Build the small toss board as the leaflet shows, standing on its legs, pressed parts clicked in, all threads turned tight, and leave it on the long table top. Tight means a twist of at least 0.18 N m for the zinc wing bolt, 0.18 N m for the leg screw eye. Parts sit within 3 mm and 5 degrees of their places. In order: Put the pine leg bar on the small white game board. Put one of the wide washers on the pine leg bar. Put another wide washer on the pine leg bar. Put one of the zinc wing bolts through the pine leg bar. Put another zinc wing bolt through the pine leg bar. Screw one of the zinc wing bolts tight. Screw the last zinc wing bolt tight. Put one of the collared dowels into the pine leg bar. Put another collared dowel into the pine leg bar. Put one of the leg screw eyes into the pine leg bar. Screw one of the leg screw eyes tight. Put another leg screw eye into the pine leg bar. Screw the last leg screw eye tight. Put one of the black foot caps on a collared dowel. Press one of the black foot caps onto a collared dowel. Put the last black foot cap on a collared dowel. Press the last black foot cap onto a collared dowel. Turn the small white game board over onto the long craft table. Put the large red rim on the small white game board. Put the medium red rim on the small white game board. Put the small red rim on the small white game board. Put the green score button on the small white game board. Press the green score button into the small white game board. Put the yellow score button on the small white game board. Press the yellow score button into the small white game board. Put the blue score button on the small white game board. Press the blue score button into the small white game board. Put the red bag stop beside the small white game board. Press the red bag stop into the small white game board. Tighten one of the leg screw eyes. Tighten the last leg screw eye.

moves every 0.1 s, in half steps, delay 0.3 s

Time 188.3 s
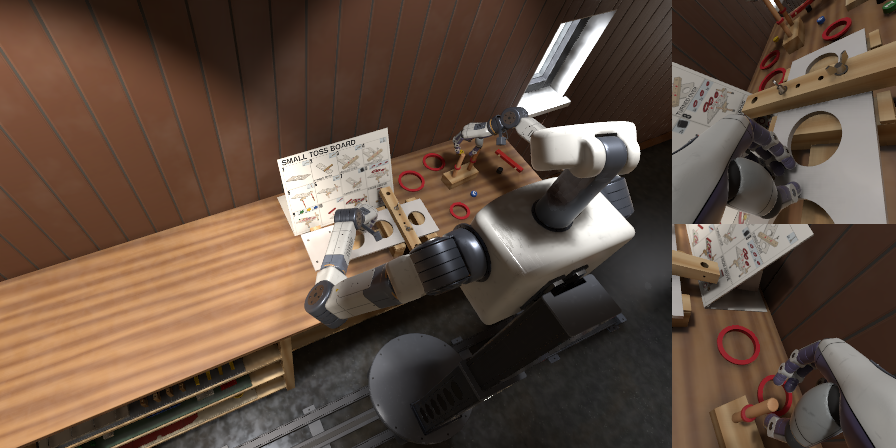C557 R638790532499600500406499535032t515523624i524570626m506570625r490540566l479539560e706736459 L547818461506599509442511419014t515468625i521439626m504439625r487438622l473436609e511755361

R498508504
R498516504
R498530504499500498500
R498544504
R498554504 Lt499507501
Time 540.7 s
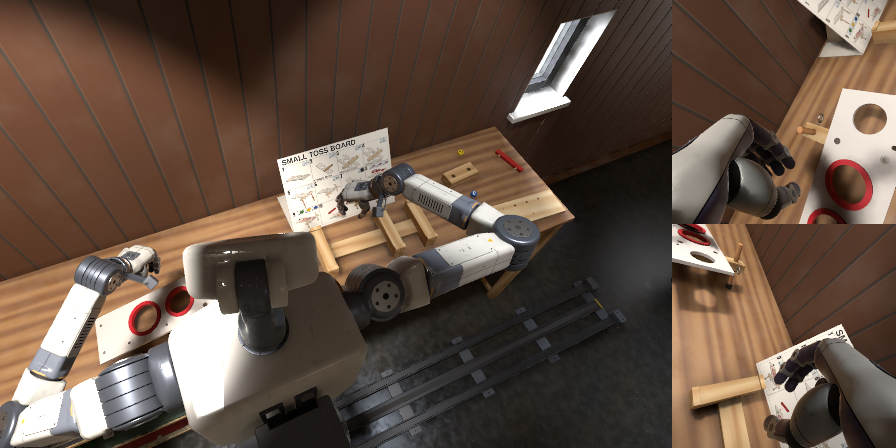C557 R528761436501600501407501536034t515522625i523571625m506571625r490540566l478539559e609695374 L394763381499600500483500402014t515468624i521439626m504439625r488438621l473436609e362739284

hold
hold
hold
hold
hold
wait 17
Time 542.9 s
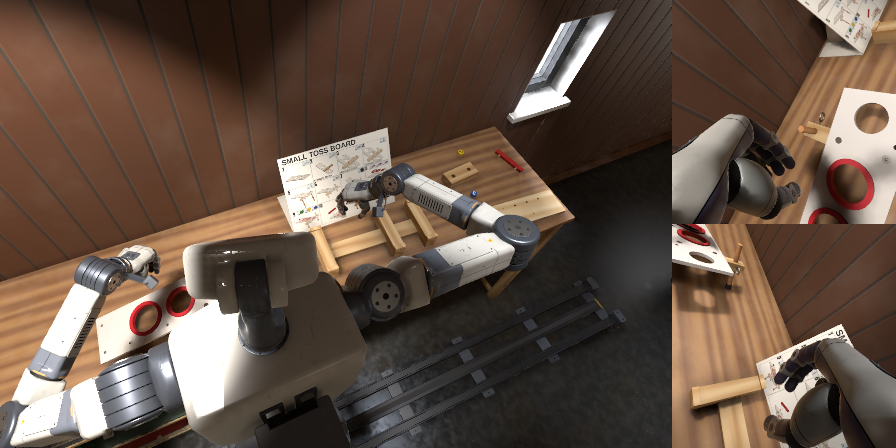C557 R528761436501600501407501536034t515522625i523571625m506571625r490540566l478539559e609695374 L394763381499600500483500402014t515468624i521439626m504439625r488438621l473436609e362739284

hold
hold
hold
hold
hold
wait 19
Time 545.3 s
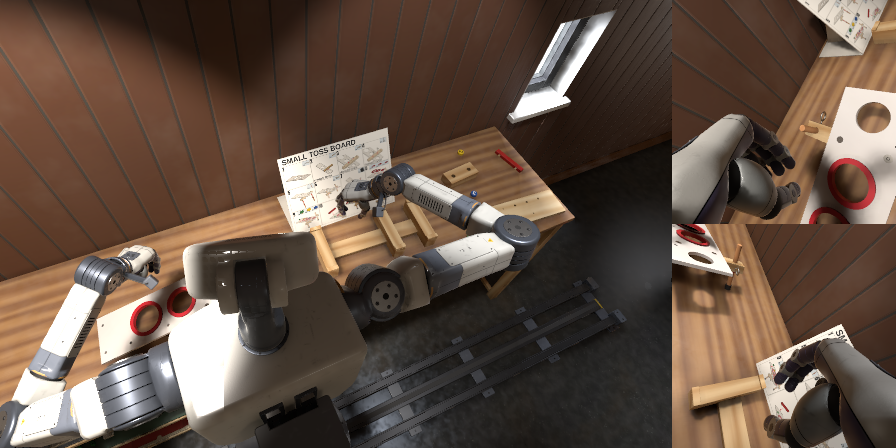C557 R528761436501600501407501536034t515522625i523571625m506571625r490540566l478539559e609695374 L394763381499600500483500402014t515468624i521439626m504439625r488438621l473436609e362739284

hold
hold
hold
hold
hold
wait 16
